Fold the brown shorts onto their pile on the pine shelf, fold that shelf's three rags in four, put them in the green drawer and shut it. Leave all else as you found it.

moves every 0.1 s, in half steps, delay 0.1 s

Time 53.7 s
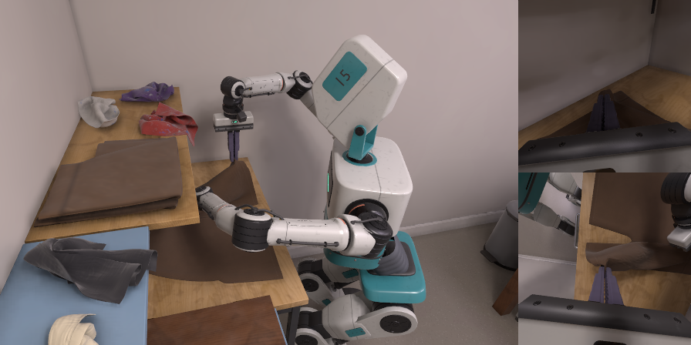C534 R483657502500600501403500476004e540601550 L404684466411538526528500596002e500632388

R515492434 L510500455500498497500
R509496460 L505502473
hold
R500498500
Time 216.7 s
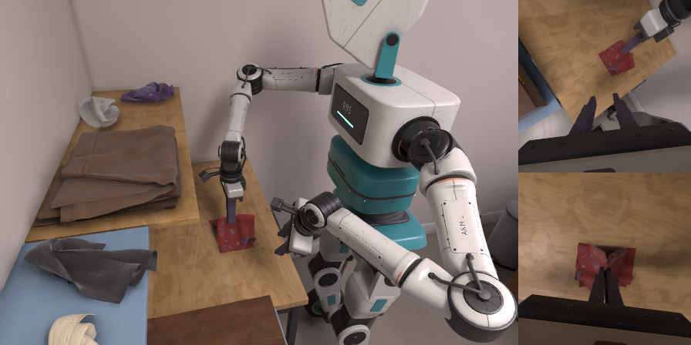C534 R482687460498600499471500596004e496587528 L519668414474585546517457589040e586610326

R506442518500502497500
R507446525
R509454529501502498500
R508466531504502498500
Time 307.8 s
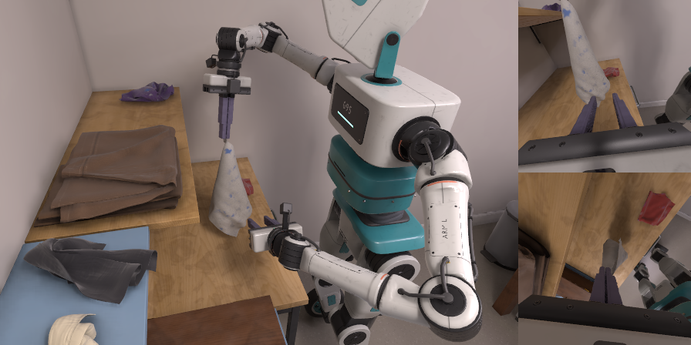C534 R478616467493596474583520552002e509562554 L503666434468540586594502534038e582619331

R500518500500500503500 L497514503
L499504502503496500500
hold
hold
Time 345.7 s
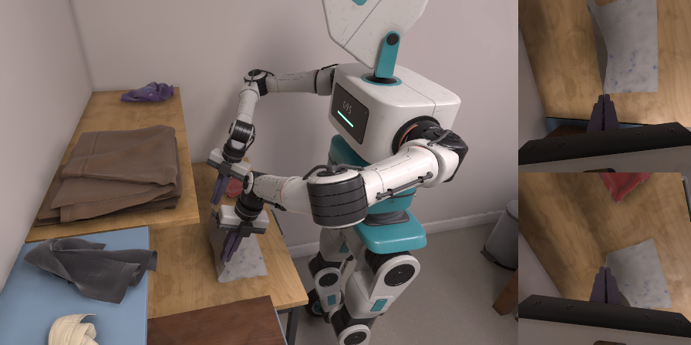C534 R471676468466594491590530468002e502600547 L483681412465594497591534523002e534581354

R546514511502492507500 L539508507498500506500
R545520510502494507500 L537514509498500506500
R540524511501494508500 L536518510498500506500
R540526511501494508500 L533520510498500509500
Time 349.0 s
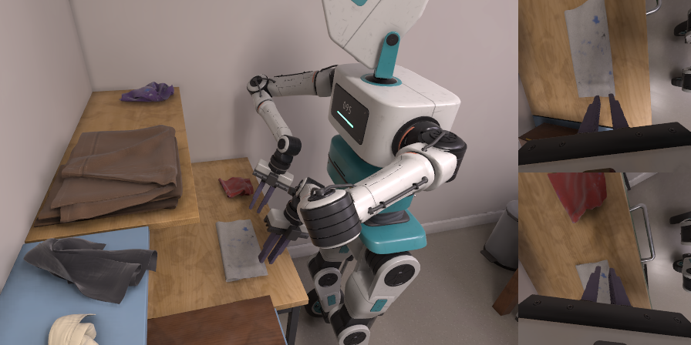C534 R502690476461592490590536477020e505605551 L510690418460591495589540523021e533593356

R463460513496526489500 L496488502504484498503e497490500
R464460514496526489504 L497488500503484497504
R465462512496526489500 L499488502504482495500
R465462512496526489500 L496488505505482497506
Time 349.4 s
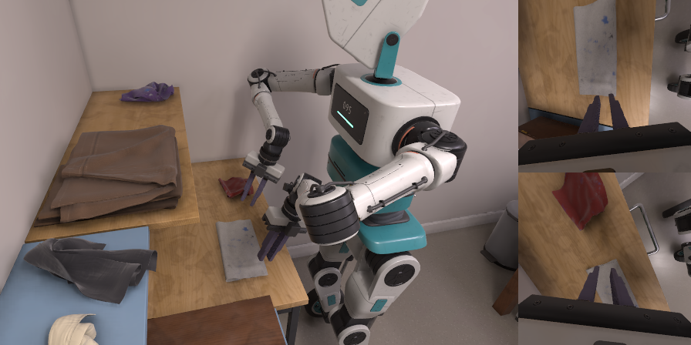C534 R493681479467594495586528458026e506599555 L509687419463592493586538535025e532591356

R468460512498526490500 L496488502504484498500
R471460509498526490504 L496490502503484497500
R474460509496526489500 L496490502504482498500
R474460512496526489500 L496490505505484497504
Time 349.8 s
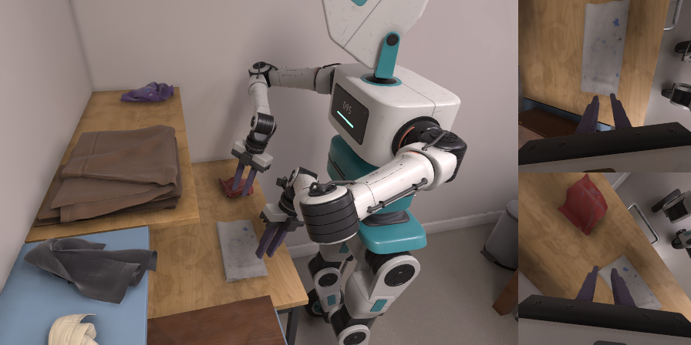C534 R487672481475597499578520441030e506594557 L508685419466593491581534547027e532591356

R477460509496524489500 L496492505504484495500
R478462507494524489500 L495492503503484497500
R476460506491524489500 L495494503504484498500
R478460507491524489500 L496496505504482498503
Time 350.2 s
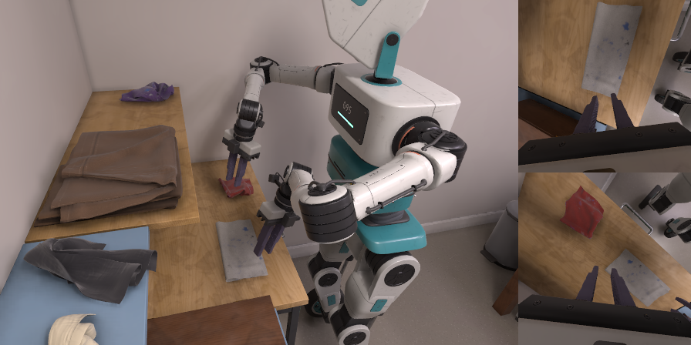C534 R481663483483599498567510426030e507590558 L507683420469595490575531558031e532591357

R479460506492524491500 L495496503504482498500
R479460506494524489500 L495496503505484497500
R479460506492526488500 L495498503504484495500
R480460504491526489500 L496500505503484497504
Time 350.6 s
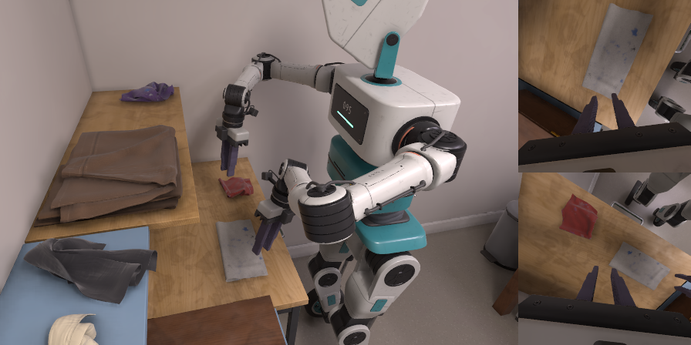C534 R477654485491599495552500415030e507587560 L506682421473596489567527569034e531592358

R482460506492524491500 L495502506504484498500
R483458504492524491500 L496502505505484497500
R485458505491524489500 L495500503505482497500
R485458505491524489500 L495500503504482498504e496500507
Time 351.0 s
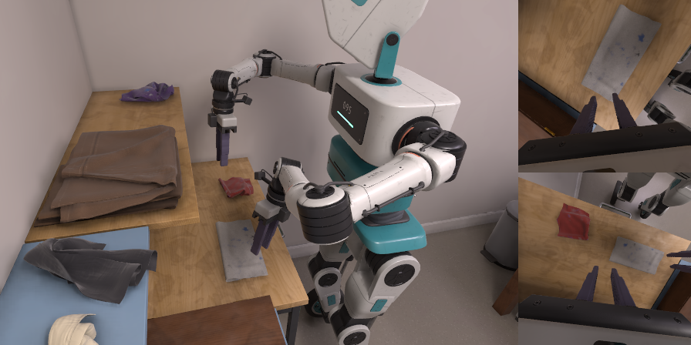C534 R473645485497599489535491407030e508585560 L505682422477597489559523578038e531594358

R488458505494524489500 L493500505503484497500
R489456504492524491500 L493500505503484497500
R489456504495526496500 L493502505504484498500
R489456506499528502500 L493500505504484498504
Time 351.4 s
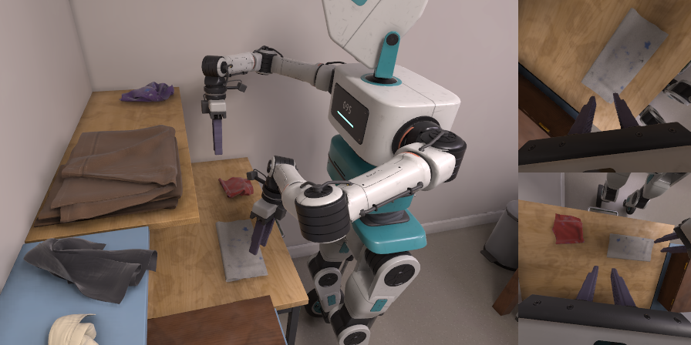C534 R470635487502599483516483403030e508582561 L504682423480597489548520585042e530594360

R489454506499528504500 L495500506505484497500
R489454506499526504500e508474507 L495502506505484497500
R495472503500516503500 L496502505501490498500
hold
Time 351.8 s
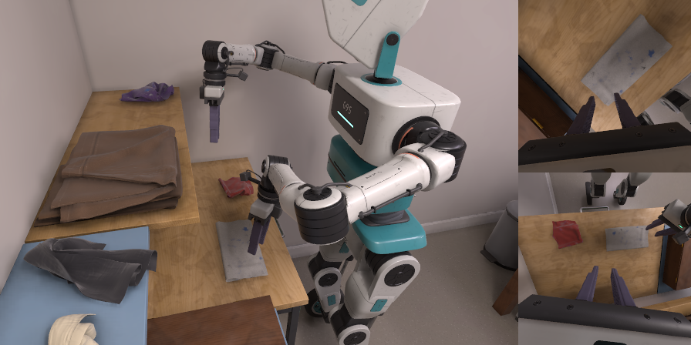C534 R468626488495598482497482402030e509578562 L503682424483598490538516591046e530595361

R500500500 L498500499500500500500
hold
R500496500499500502500 L500500500500500500503
R496478502500510503500 L497500503501494498500
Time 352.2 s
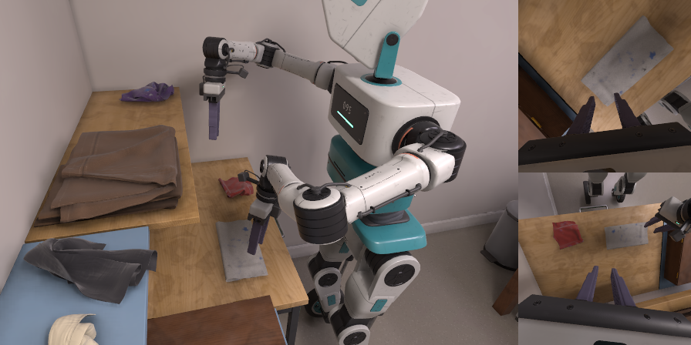C534 R468625488495598483496483402030e509577562 L502683424484598489538516591046e530595361

R492458506500522506500 L495500506504486498504
R490450505500528506500 L492500506504482498500
R492450506499528504500 L492502506505484497500
R492452506499528504500 L492502509505484497500
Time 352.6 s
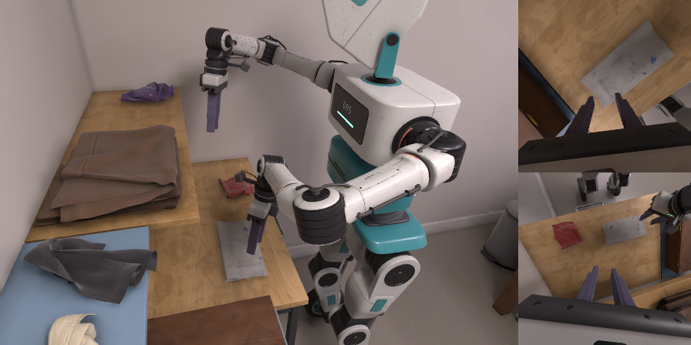C534 R466616489489598484480482404030e510573561 L501683425486599490528513595050e530597361

R491452508500528506500 L492502509503482497504
R489454509500528506500 L494502510503484497500
R489456509500528506500 L491500511504484498500
R486462509499528507500 L491500511505484497500
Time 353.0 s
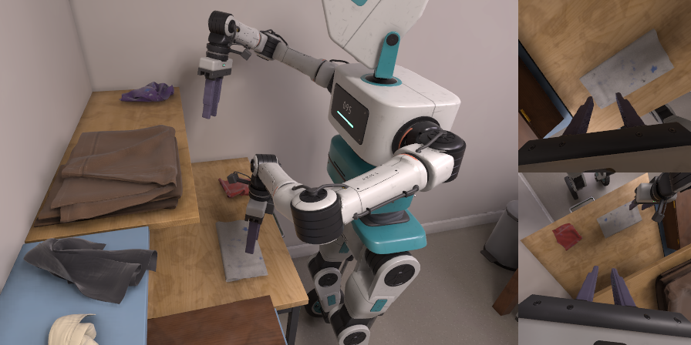C534 R464606491482597487461481410030e510568560 L500683427490599492517510598054e529598363

R484464512499526507500 L491502511505482497500
R478466516502526507500 L491504513504484498500
R471466518503526508500 L488504516504484498500
R463466521504526511500 L489506519504482498500
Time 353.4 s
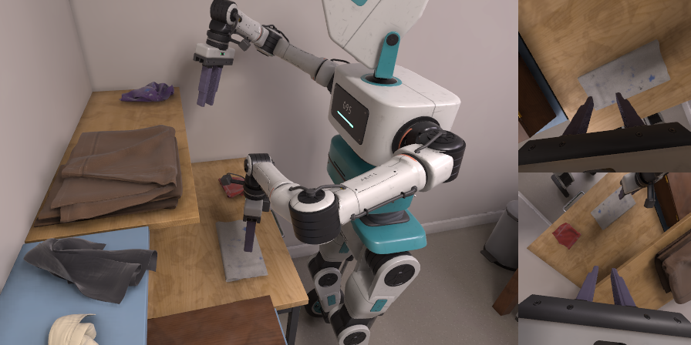C534 R460598494474596492444479420030e511564558 L497683430493600494504506600054e528600366

R456466526504526511500 L489508522504484495500
R451468529504526511500 L488510526504484495500
R448470532504526511500 L484512528504484498500
R450472536505526510500e500478484 L484514531504484498500
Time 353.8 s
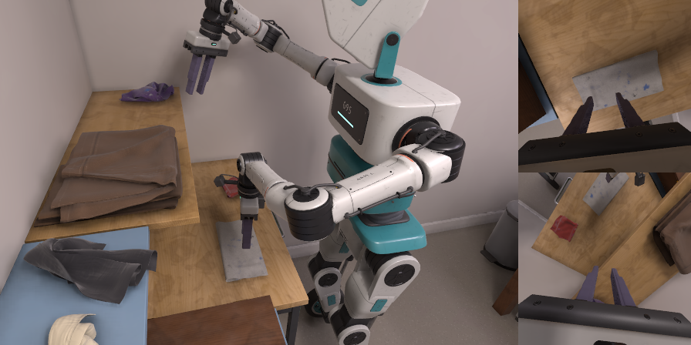C534 R451591499467594499433476430030e510561556 L495685434496600496493504600054e526602369

R452474540505526510500 L485514532504484498500
R456480544504526511500 L487516534504482498500
R464486548504526511500 L485516532504484498500
R474490551502524510500 L490508521503490500500
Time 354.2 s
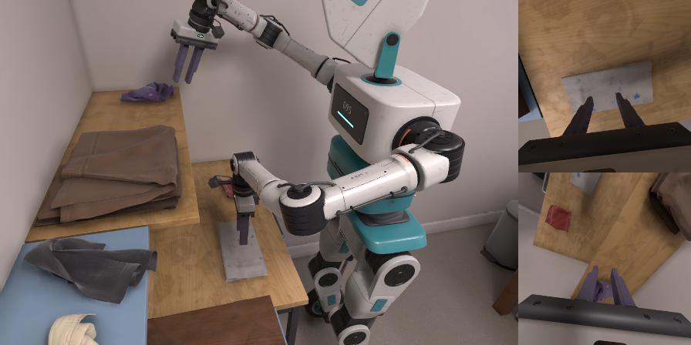C534 R440586509461591511421472446030e510558553 L491689442499600499478501598054e524606378

R483494556502524510500
R487496563501522508500 L500500500
R488498569498520506500
R486500578498520506500
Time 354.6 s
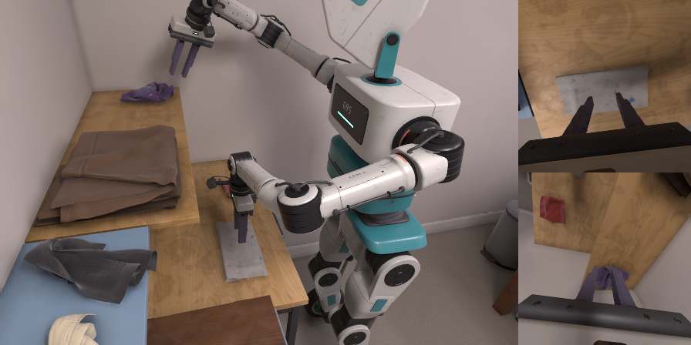C534 R436584522458589518414467461030e513559558 L490689444498600500475500597054e524606378

R485502585499520504500
R485500590499520504500
R486500586499518504500
R492500554
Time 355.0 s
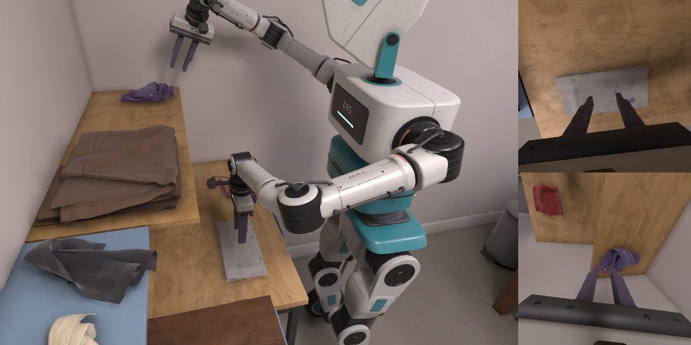C534 R433584541458588523410464475030e516561564 L490690444498600500475500597054e524606378

R497500519502504501500
hold
hold
hold
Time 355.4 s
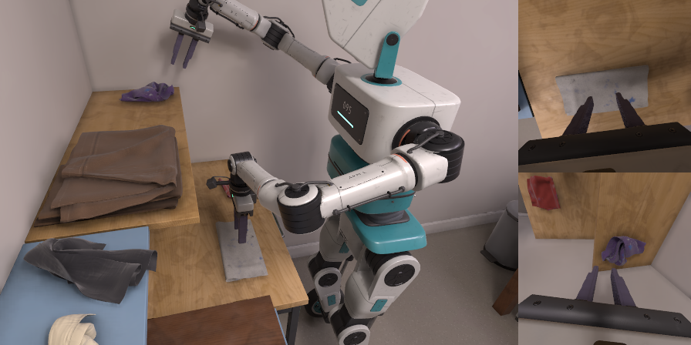C534 R432584546458587525410463477030e516561564 L490690444498600500475500597054e524606378

hold
L500520500
L500542500
L498552499
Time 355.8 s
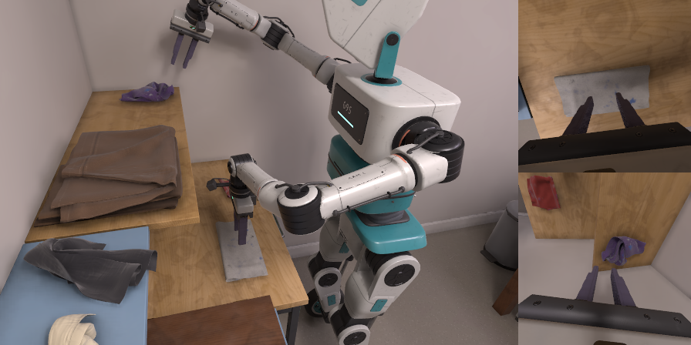C534 R432584546458587525410463477030e516561564 L491694444499600500475500597054e525609379

L497546497
L500534500
L500520500
L499514502
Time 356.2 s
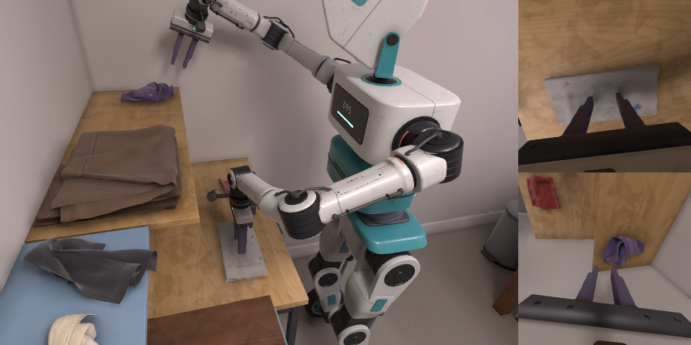C534 R432584546458587525410463477030e516561564 L490702444499600500475500597054e526612381

L499512502
hold
L501502498
hold
hold
